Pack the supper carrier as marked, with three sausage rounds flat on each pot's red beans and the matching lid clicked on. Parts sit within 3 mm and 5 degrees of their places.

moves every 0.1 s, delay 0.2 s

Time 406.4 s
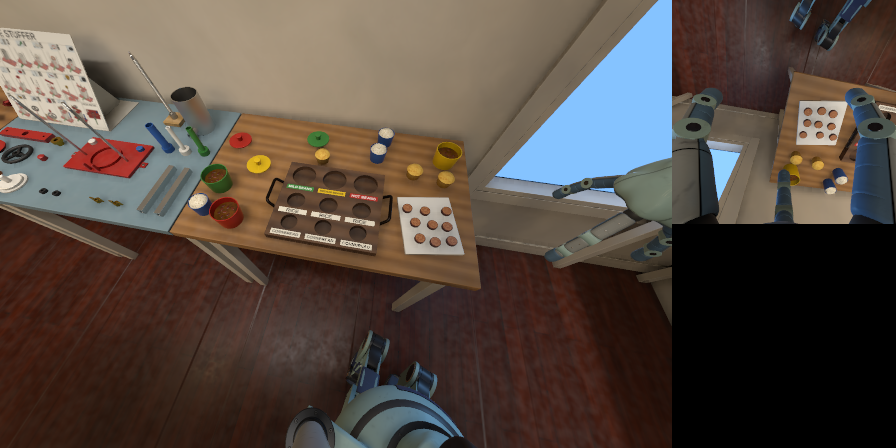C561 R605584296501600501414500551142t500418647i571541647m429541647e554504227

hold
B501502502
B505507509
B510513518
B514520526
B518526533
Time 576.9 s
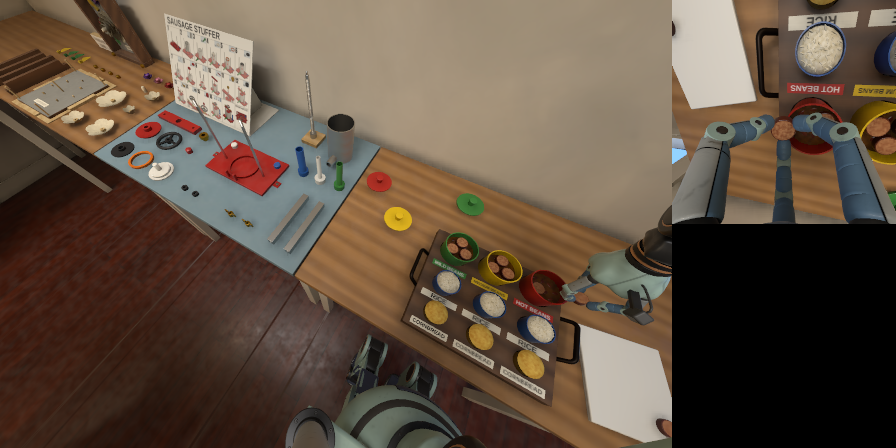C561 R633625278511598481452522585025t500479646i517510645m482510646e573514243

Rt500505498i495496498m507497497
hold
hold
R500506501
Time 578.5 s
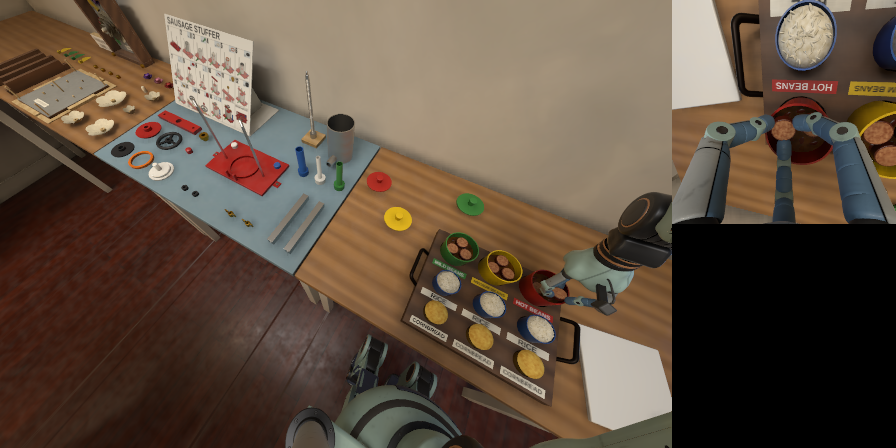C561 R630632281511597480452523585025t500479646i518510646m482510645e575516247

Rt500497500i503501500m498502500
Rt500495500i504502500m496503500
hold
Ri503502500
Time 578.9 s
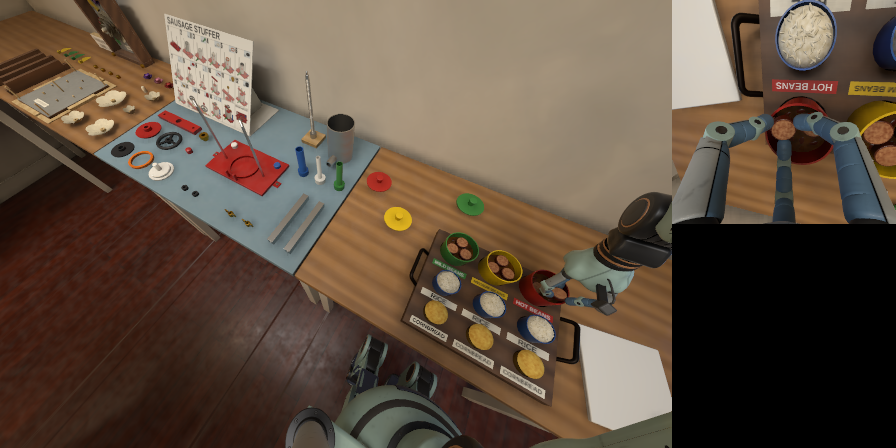C561 R630632281511597480452523585028t500477646i519511646m481511646e575516247

Ri502502500m498501500
R500499500t500499500i502502500m498501500
R500495500
R500491500
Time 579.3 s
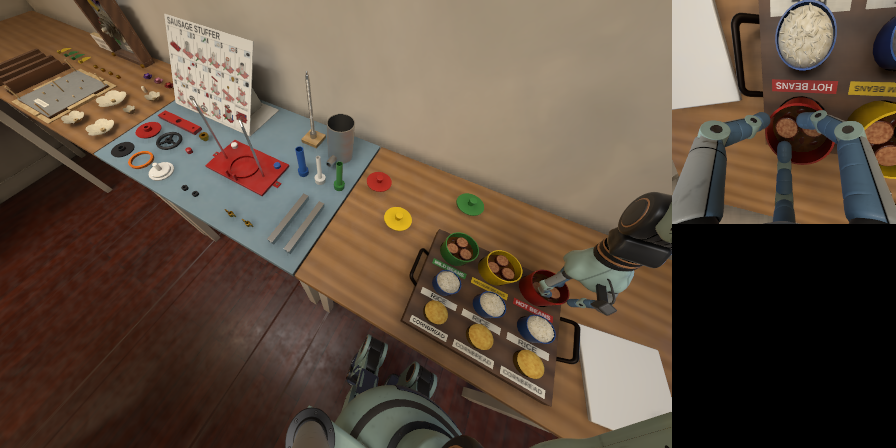C561 R630632281511597480452523585036t500473646i523513646m478513646e575516247

R500488500
R500488500
R500492500
hold
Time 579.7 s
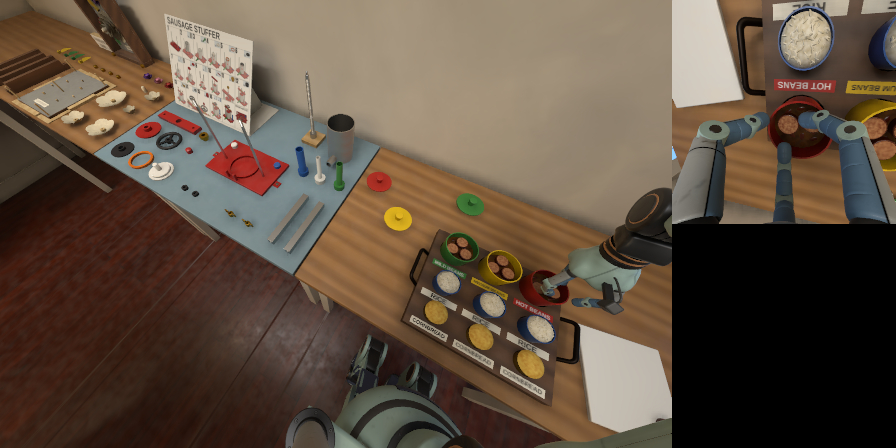C561 R630629281511597480452523585039t500473646i524514646m476514646e574515245

hold
hold
R499500497498501506500
R498500495496502512500
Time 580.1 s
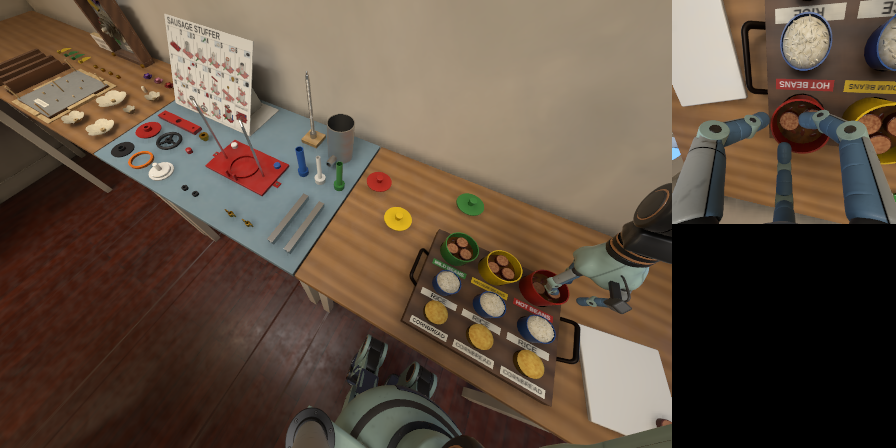C561 R630627281511597480452523585039t500473646i524514646m476514646e573515245

R498502494495502515500
R498505494495502515500
R498509495496502513500
R499512496497501510500
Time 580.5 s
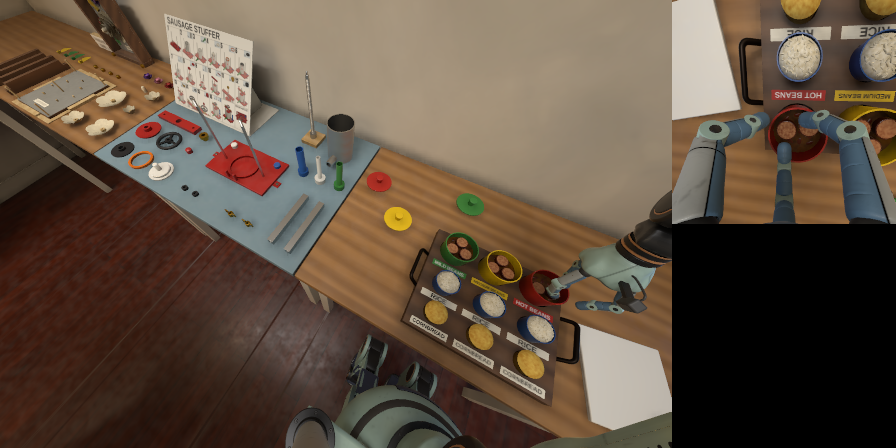C561 R629627279494597475451519585039t500472646i524514646m476514646e578518247

R499510497498500506500
R499507499
R499503497
R498501494m499500501
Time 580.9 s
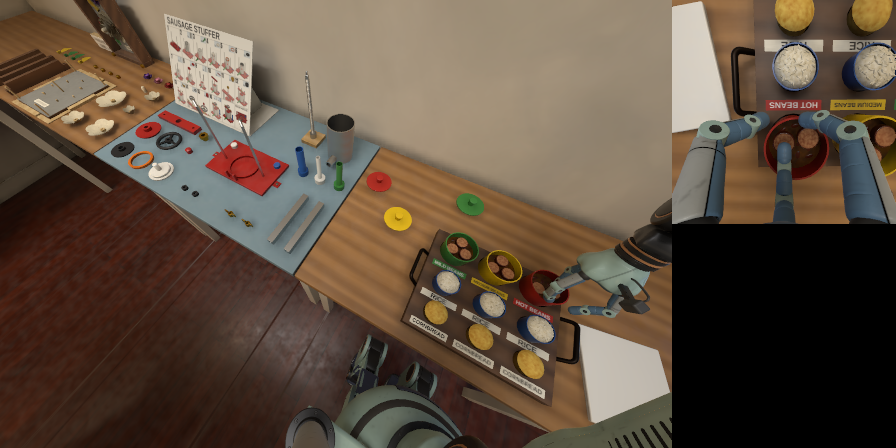C561 R628631277482594471450516585039t500472646i524514646m476514646e584523250

hold
Rm498501501
R500501500m497501501
R500500500
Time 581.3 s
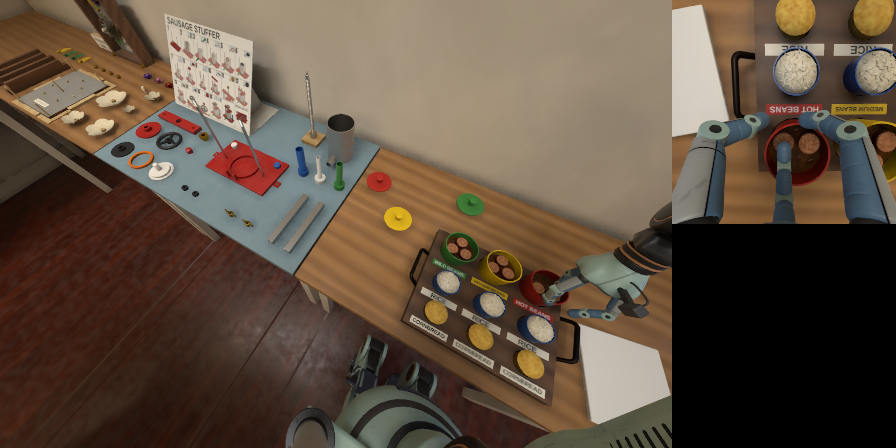C561 R628632276482594471450516585038t500472646i524514646m477513646e584522250

R500494500
R500488500m497502501
R500486500m499501500
R500488500m501500500
R500493500
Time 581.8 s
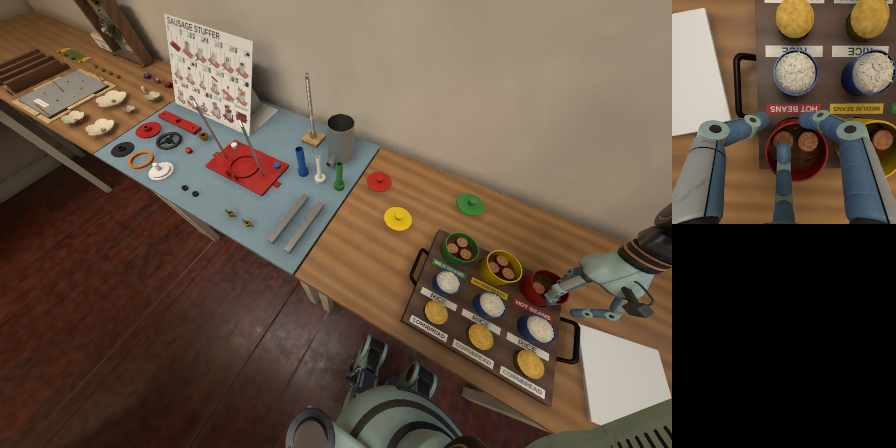C561 R628629276482594471450516585040t500472646i524514646m475514647e583521249

hold
hold
hold
R506500491501500499500
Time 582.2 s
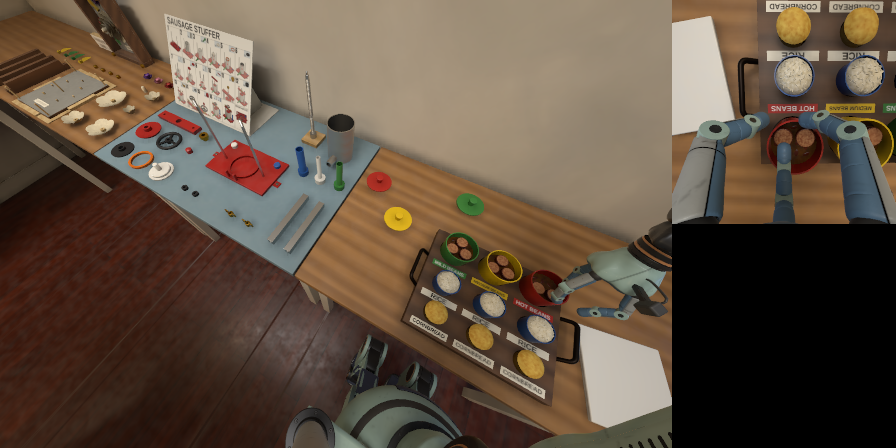C561 R628626276482594471450516585040t500472646i524514646m476514647e582520248

R512500482502500498500
R519500471504500498500
R524500463505500497500
R527499458506501496500
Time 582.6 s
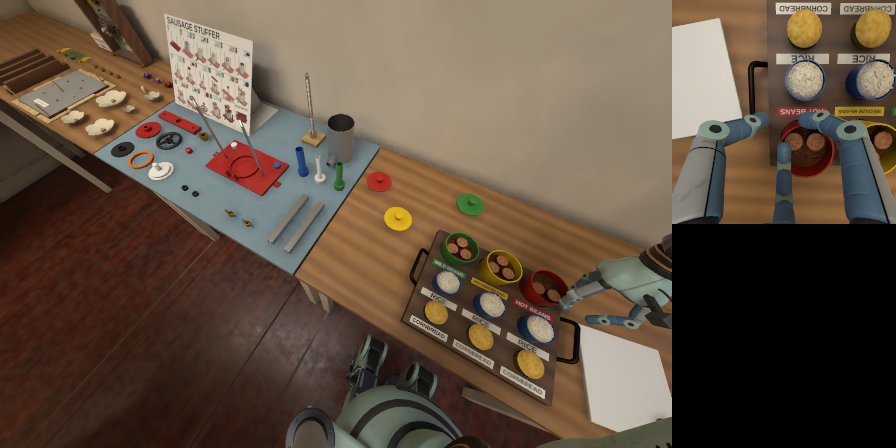C561 R631626270483595473450515585040t500472646i524514646m476514647e582519246

R528500456506500496500
R529501456506500496500
R530500456506500495500
R529500455506500495500
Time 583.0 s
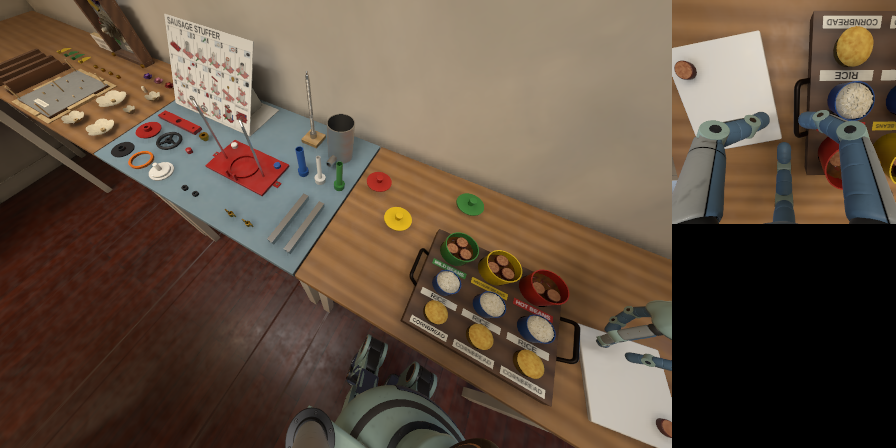C561 R643626252488598482451510587040t500472646i524514646m476514647e584516238

R528501456506500496500
R529504457506500496500
R529506458506500495500
R525508462505500496500
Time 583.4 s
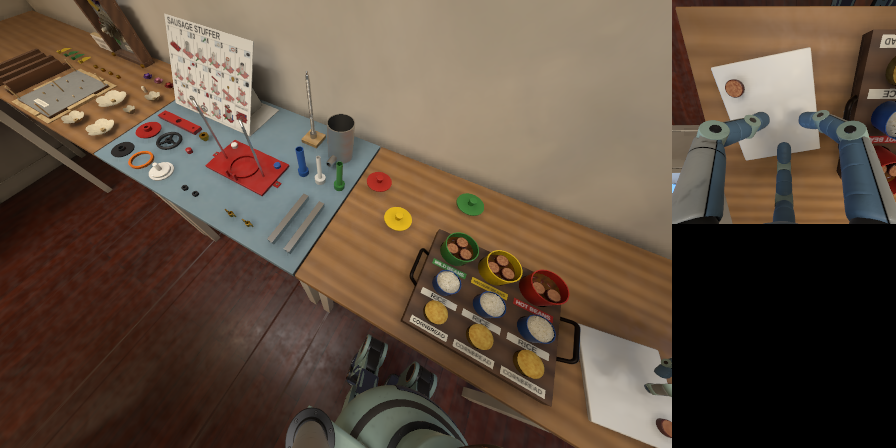C561 R656626233494599492452504587040t500472646i524514646m476514647e587516230

R521510468504500497500
R513512480503500498500
R507512489501500498500
R502507496
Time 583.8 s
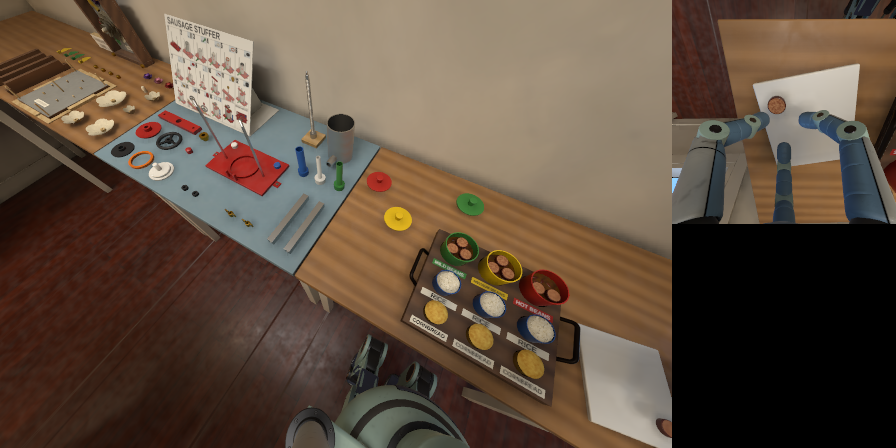C561 R666630218499600499452500588040t500472646i524514646m476514647e594519223

hold
hold
hold
R500509500
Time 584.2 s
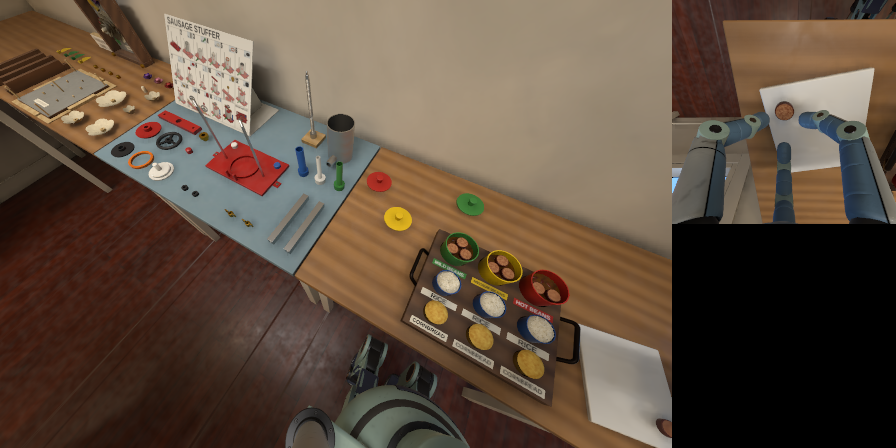C561 R667633216500600500452500588040t500472646i524514646m476514647e597520221

R500518500
R500524500
R500524500
R500519500
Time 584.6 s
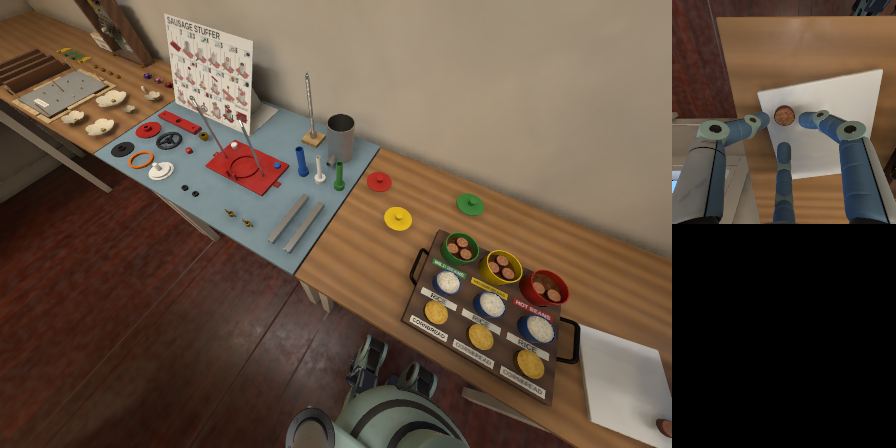C561 R667638216500600500452500588040t500472646i524514646m476514647e599521221

R500512500
R500505500
hold
hold
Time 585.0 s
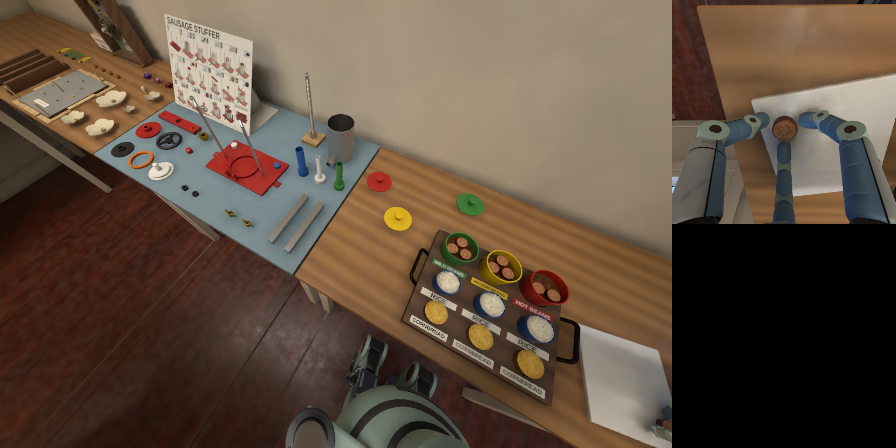C561 R667645216500600500452500588040t500472646i524514646m476514647e603525222

Rt500505500i492495500m504497500
hold
Rt500505500i497498500m504497500
Rt500505500i497498500m505498500
Rt500504500m505498500
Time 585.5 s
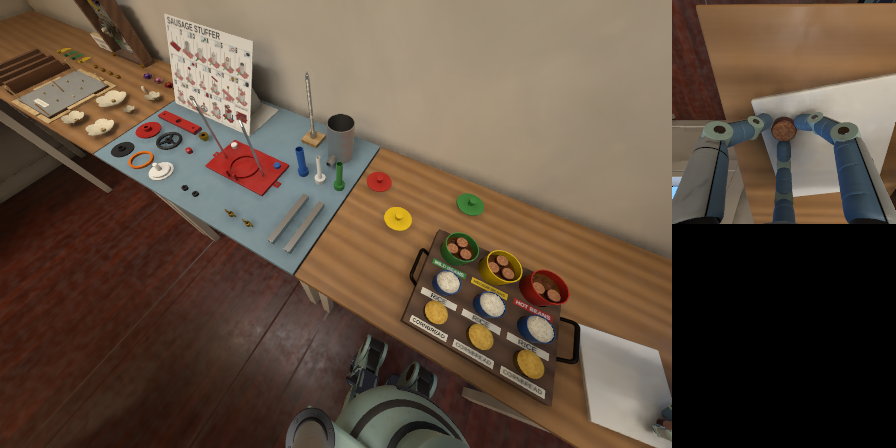C561 R667645216500600500452500588030t500477646i518510646m479512647e603525222

Rt500502499i496498499m504498498
Rt500504497i492496496m507496496
hold
R500495501m506496497
